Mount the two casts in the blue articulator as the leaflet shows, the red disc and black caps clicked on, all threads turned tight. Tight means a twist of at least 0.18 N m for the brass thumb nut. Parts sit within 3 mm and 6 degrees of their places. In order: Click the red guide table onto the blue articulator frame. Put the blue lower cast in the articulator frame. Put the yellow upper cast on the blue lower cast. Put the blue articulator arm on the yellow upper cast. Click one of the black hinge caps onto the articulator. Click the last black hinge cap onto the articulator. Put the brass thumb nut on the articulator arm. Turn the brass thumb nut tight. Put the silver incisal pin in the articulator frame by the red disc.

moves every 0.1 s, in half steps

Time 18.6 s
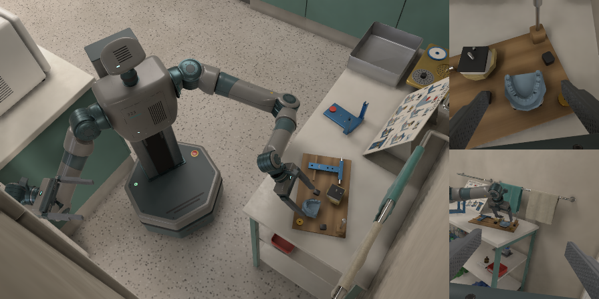C558 R356816402599508492492497400128e285891431 L557871417556579475460500409112e541840514

L515534494
L520552493
L521556492501500502500
L520554493
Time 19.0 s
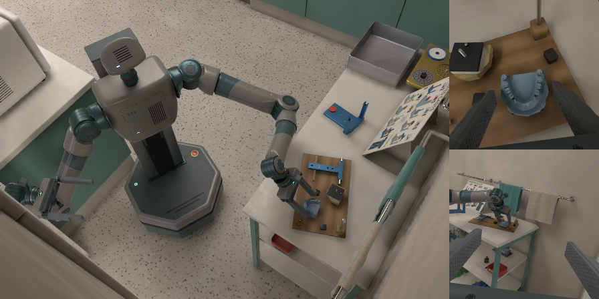C558 R356816402599508492492497400128e285891431 L560879416556579475460500408086e540843514

L517544493500500500500
L510528497
hold
hold
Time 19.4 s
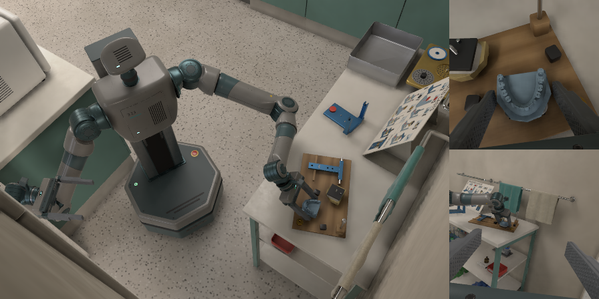C558 R356816402599508492492497400128e285891431 L562884415556579476460500408086e539845514

hold
hold
L498498501500500500460
L500498503500500500460
L500498503500500500460
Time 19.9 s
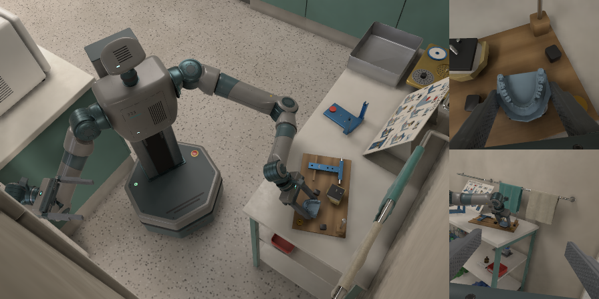C558 R356816402599508492492497400128e285891431 L562884415556579476460500408075e539845514

L500498503500500500490
L500488503500500500490
L500470503500500500490
L502440503
L507408507500502500500
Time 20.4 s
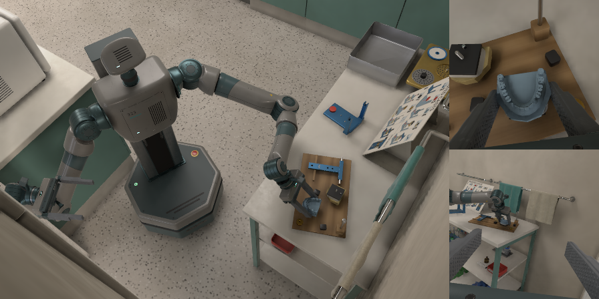C558 R356816402599508492492497400128e285891431 L562878415556579476460500408075e540844514

L519380516500506500500
L531362530500508500500
L545362549500508500500
L557372570500508500500
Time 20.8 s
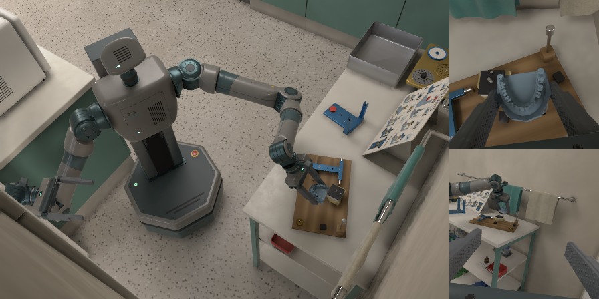C558 R356816402599508492492497400128e285891431 L568856421555579473456500410075e543833517

L564388590500510500500
L564406611500510500500
L558426630500512500500
L550446646501512502500
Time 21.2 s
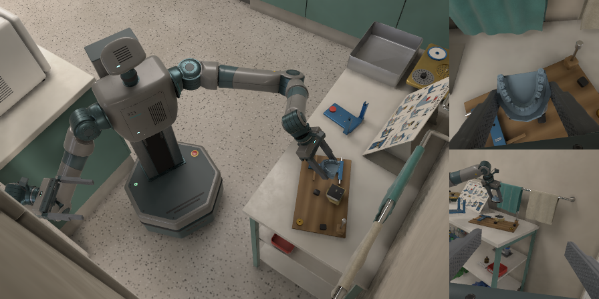C558 R356816402599508492492497400128e285891431 L579841440553579470450500413075e547825534

L538462657501514502500
L527474662501514502500
L519486665500514500500
L514494664500514500500
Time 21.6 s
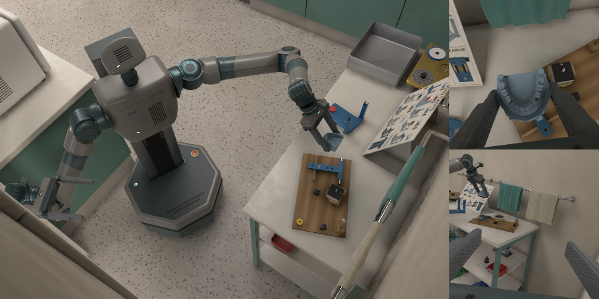C558 R356816402599508492492497400128e285891431 L584838468550579465443500418075e547821564

L511504667500514500500
L509512665500514500500
L514522664500514500500e410428684
L519530661500512500500
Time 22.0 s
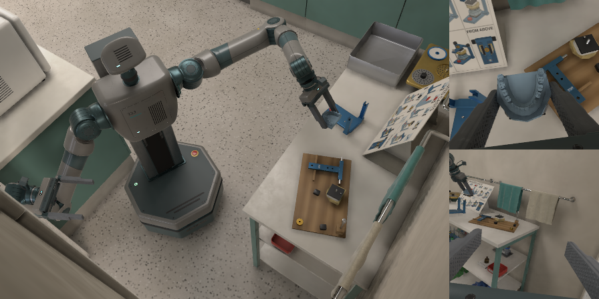C558 R356815402599508492492497400128e285891431 L586841496547579461436501423075e535810598

L531542650498512501500
L541552638498510501500
L559564618500510500500
L574576597499510498500e465490537
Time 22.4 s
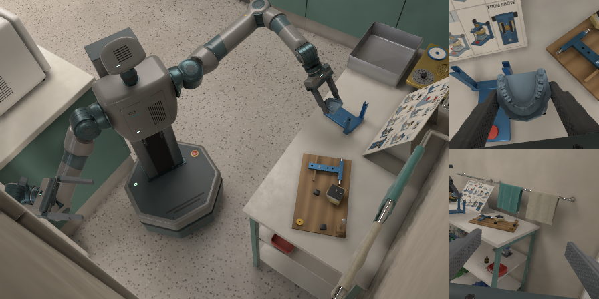C558 R356815402599508492492497400128e285891431 L594850518544579457431500428075e519801618

L587588573500508497500e493510510
L596600552500506497500
L588602533502506499500
L569594517
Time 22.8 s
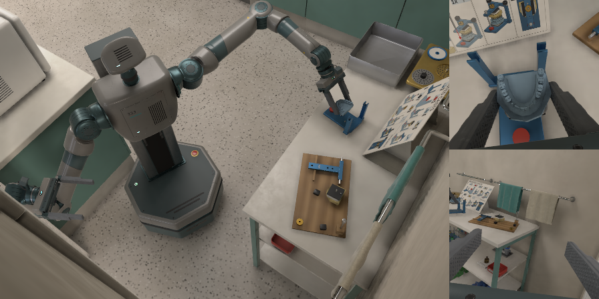C558 R356816402599508492492497400128e285891431 L609868527542579455427500431075e520803617

L542576507
L518558502500500497500
L504536499
hold
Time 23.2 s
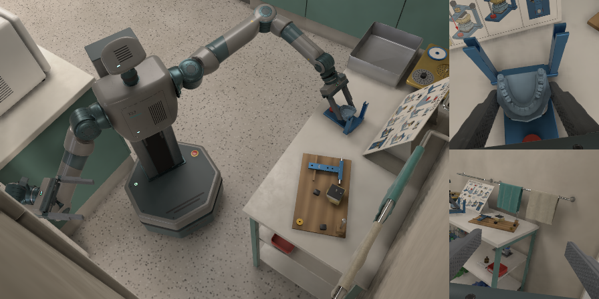C558 R356816402599508492492497400128e285891431 L613878528542579455427501432075e523806614

hold
L497498500
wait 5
L496494501
hold
L497494500
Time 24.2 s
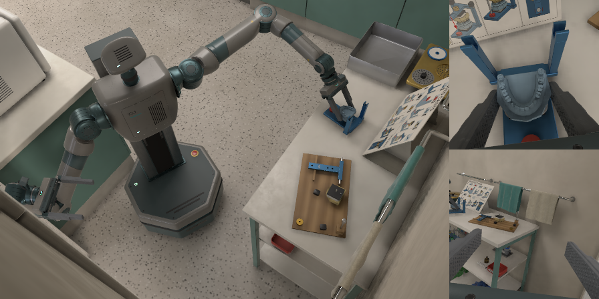C558 R356816402599508492492497400128e285891431 L613878528542579455427501432075e524806614

hold
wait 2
L497502502
L497506502
L497512502
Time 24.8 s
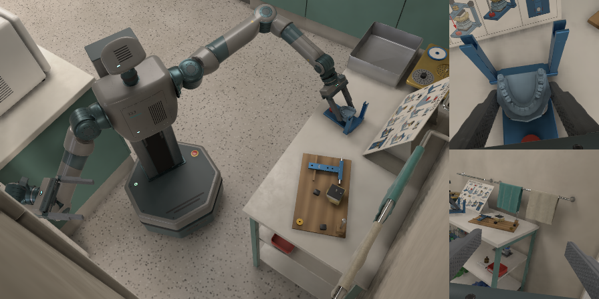C558 R356816402599508492492497400128e285891431 L613879527542579455427501432075e524806613

L497512502
L497512502
L498508501
L497506500
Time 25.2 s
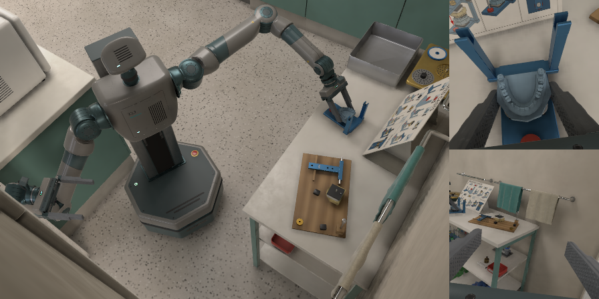C558 R356816402599508492492497400128e285891431 L613882528542579455427501432075e524806613

L497506500
L497506500
L498504501
L498500501498500501500
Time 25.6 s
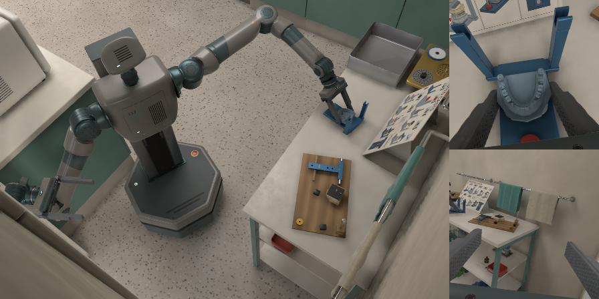C558 R356816402599508492492497400128e285891431 L613883527542579455427500432075e524806613

hold
hold
hold
L498500501500500500517
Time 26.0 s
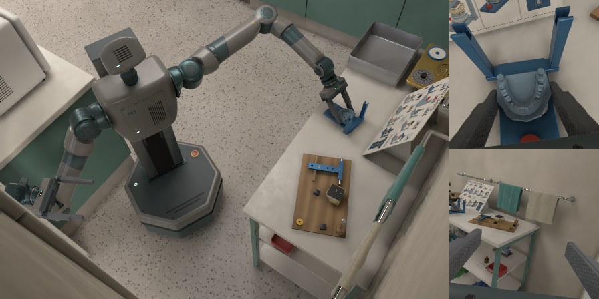C558 R356816402599508492492497400128e285891431 L613883528542579455427500432075e524806613

hold
hold
L497496500
L497492500
L497478500
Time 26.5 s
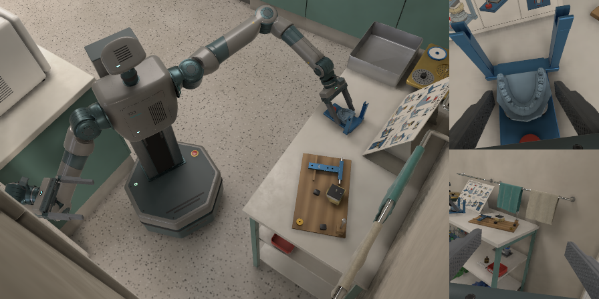C558 R356816402599508492492497400128e285891431 L613883527542579455427500432092e524806613

L497458502
L493426505e486498518
L487396509
L475370513499498498500
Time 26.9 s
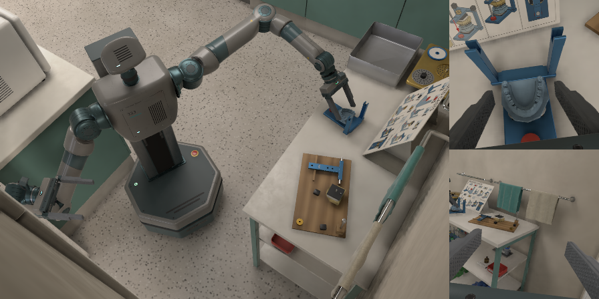C558 R356815402599508492492497400128e285891431 L613873528542579455427500432092e522805615

L457356516499496498505
L442354512499494498500
L431360503500494500512
L428380485500494500500e480484517
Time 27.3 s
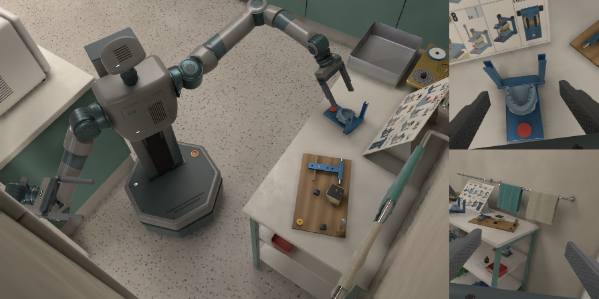C558 R356816402599508492492497400128e285891431 L604849530544578456429500429106e516801621

L430400464500494500506e495492503
L434420434497494500500e517502483
L438432409497494500500
L444446383499494498500
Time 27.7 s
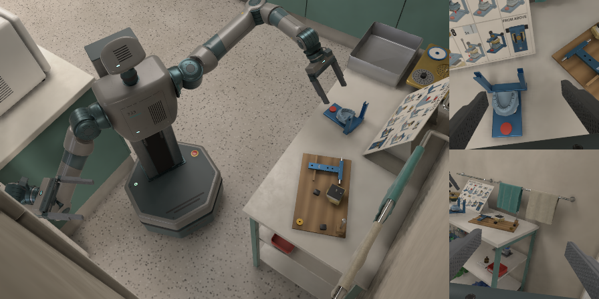C558 R356815402599508492492497400128e285891431 L593834520546578457432500427112e518800619

L450456364499494498500
L457470349499492498500
L465482343497492500500
L470494340497492500500
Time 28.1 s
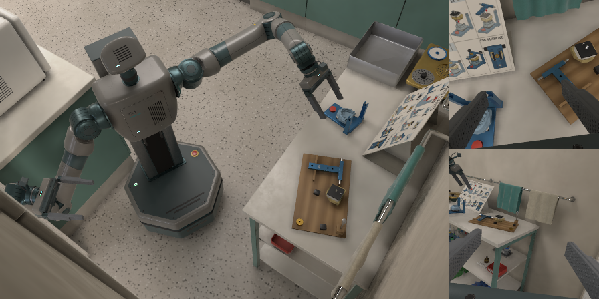C558 R356816402599508492492497400128e285891431 L586828495549577459435500424112e534808599

L472502340497492500500e580578313
L477512340499490498500
L481522342498490497500
L485540344498492497500
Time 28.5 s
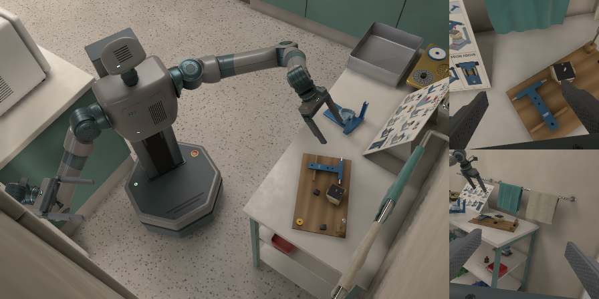C558 R356816402599508492492497400128e285891431 L582830468551577461440500420112e546821567

L489556353498492497500
L494578367499494496500
L499596381499494496500
L505616403498494497500
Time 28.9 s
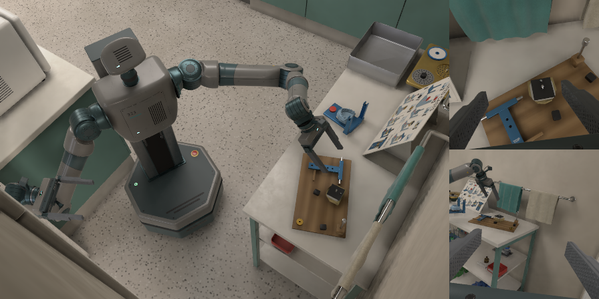C558 R356816402599508492492497400128e285891431 L581842443553576463443500418112e548829544

L509626423
L511618450499496498500
L509602471499498498500
L507576485
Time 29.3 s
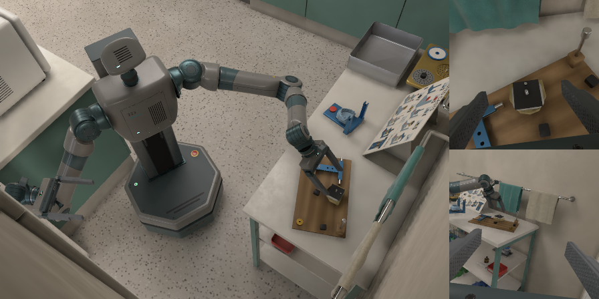C558 R356816402599508492492497400128e285891431 L583862432555576465446500416112e546839537

L504552495
L502528499
hold
hold
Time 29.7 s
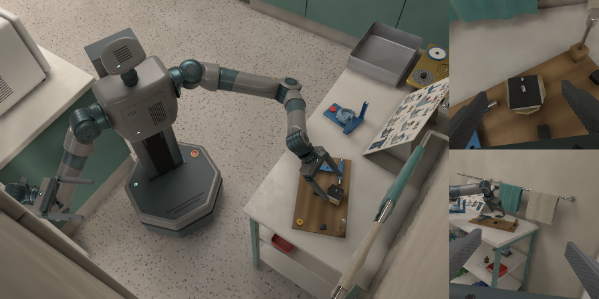C558 R356816402599508492492497400128e285891431 L584869431555575464446500416112e545842537

hold
L500498503
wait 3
L500498503
L501500504
hold
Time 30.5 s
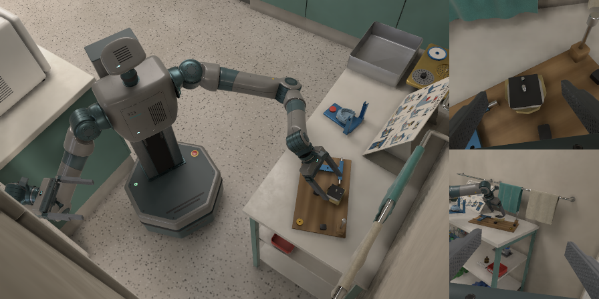C558 R356816402599508492492497400128e285891431 L584870432555575464445500416112e545842537

hold
hold
L505516497500500500470
L511534492
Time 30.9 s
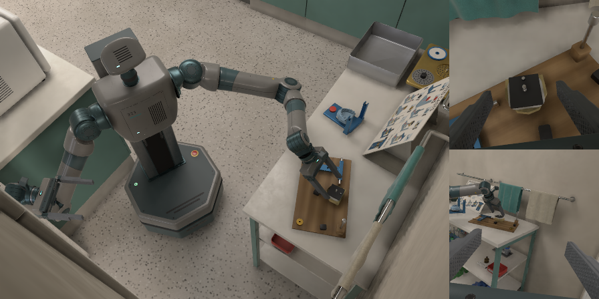C558 R356816402599508492492497400128e285891431 L584871431555575464445500416084e545842538

L516552488
L519556489
L517552490
L515542490
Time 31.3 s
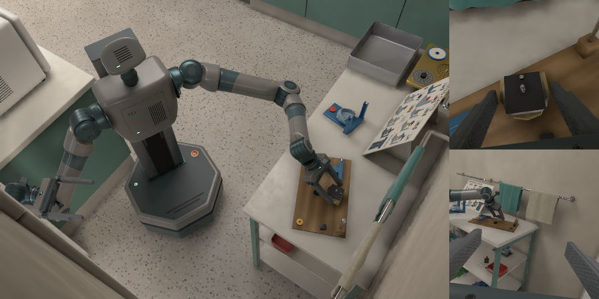C558 R356816402599508492492497400128e285891431 L588881429555576464446500416082e544846536

L509526496
L503512498
hold
hold
L500498503500500500460
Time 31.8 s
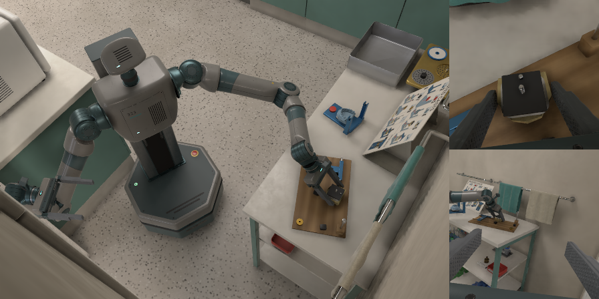C558 R356816402599508492492497400128e285891431 L589883428555575464445500416082e543847536

L500498503500500500460
L500498503500500500460
L500498503500500500490
L498496501500500500490
L498480501500500500490
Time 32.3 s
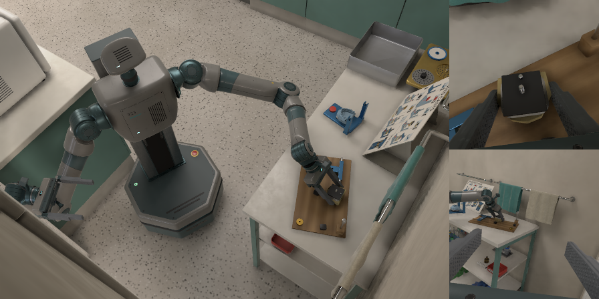C558 R356816402599508492492497400128e285891431 L589883428555576464445500416075e543847536

L501460502
L506426501
L512398506e510456490
L524372513500502500500e513442491
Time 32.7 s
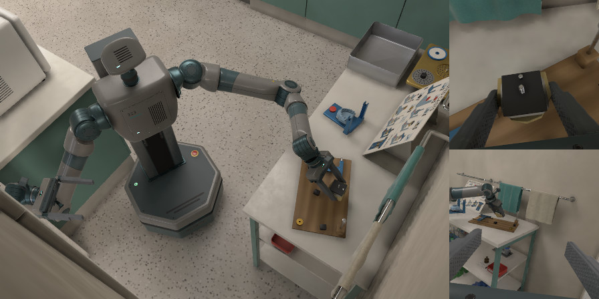C558 R356816402599508492492497400128e285891431 L590871429555576464445500416075e544843535

L537358521500504500500e514434492
L546352531501506502500e513432498
L552354542
L557358555501506502500
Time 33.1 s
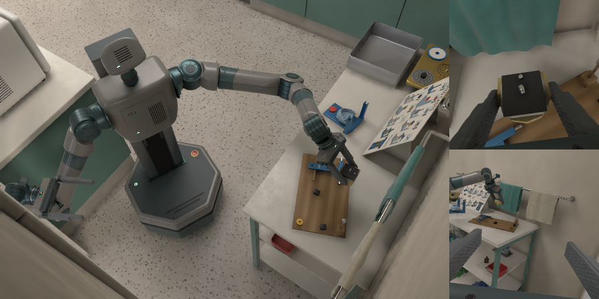C558 R356816402599508492492497400128e285891431 L598847434553577463443500418075e547831535

L556362568500506500500
L554368579501506502500
L549376590501506502500
L547384601501506502500
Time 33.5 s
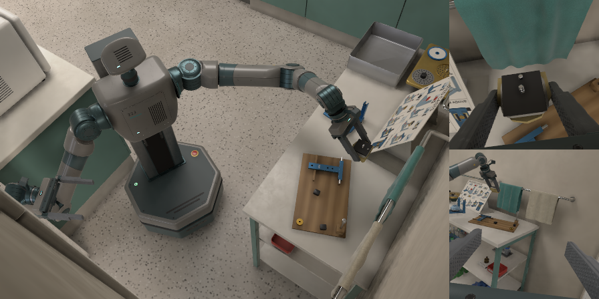C558 R356816402599508492492497400128e285891431 L608825448550578462440500420075e548821539

L543394612501508502500
L540410626501508502500
L535426635500508500500
L526452644500506500500
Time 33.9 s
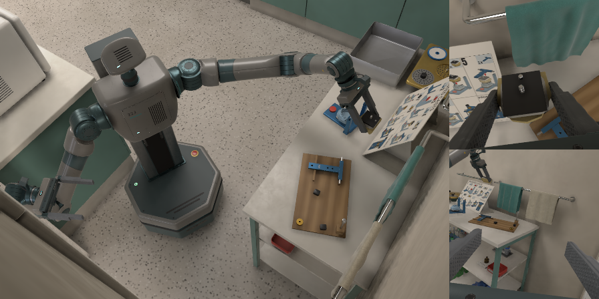C558 R356816402599508492492497400128e285891431 L614810469548578460436500423075e548813549

L518474647499506498500
L511500650499508498500
L505524651499508498500
L497548647498508497500
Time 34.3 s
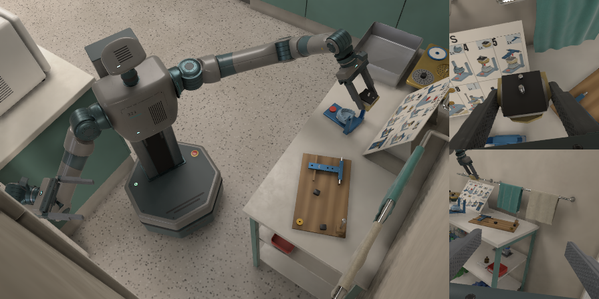C558 R356816402599508492492497400128e285891431 L617812495547577457433500426075e545813571

L494568639498508497500
L490588627
L487602612497508500500
L485620596497506500500e417452625
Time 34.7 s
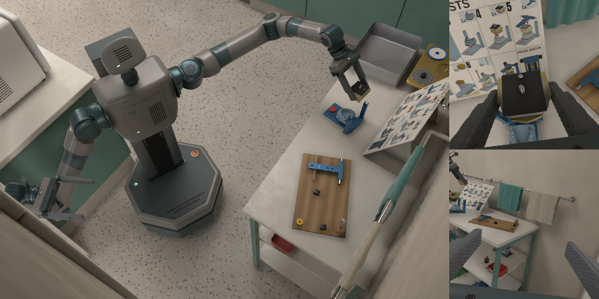C558 R356815402599508492492497400128e285891431 L615827516547576454429501429075e532808602

L486632581497506500500e430466594
L490640561e449482563
L492640547500504500500e466494542
L494624529500504500500
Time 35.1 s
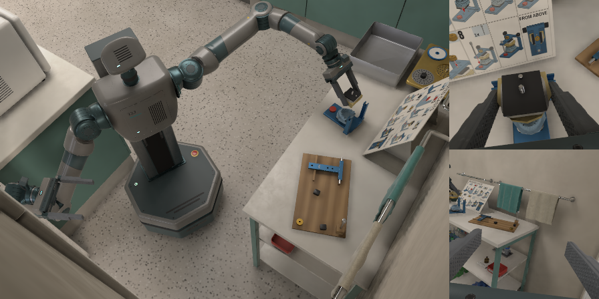C558 R356815402599508492492497400128e285891430 L614851526546575453428500431075e522803615

L494602516
L496572508
L495548503
L497524502
